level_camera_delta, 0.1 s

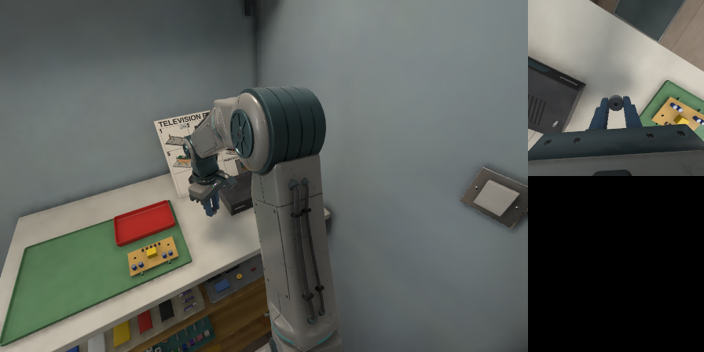R -160 529 522, 0 100 1, -45 1 -89, 23. Base. Camera 1484, 0 61 79, 100 0 0

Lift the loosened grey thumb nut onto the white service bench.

R498528479499534500496 B500500500
